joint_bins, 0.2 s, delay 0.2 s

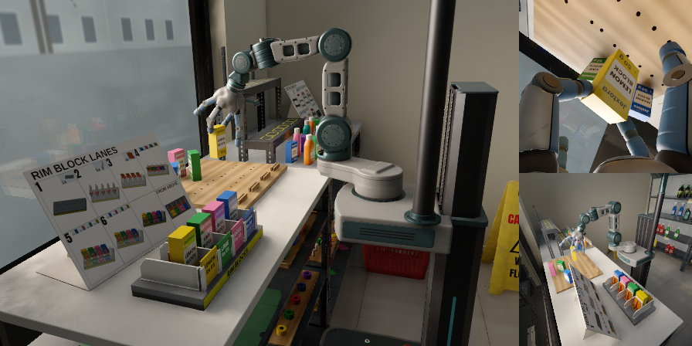R joints 27 -32 -7 113 11 44 -84, 624 -90 1103, 50 -9 -86, 19 98 0, 52, tips 0 -36 156, 98 0 155, 0 35 156, -98 0 155. Torso joints 595. Base. Camera 5 1202 1395, 32 -89 -31, -94 -33 -4

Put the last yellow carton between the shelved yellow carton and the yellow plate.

106 118 113 138 150 136 136 58 128 128 128 128 128 128 128 128 128 128 128 128 128 128 128 128
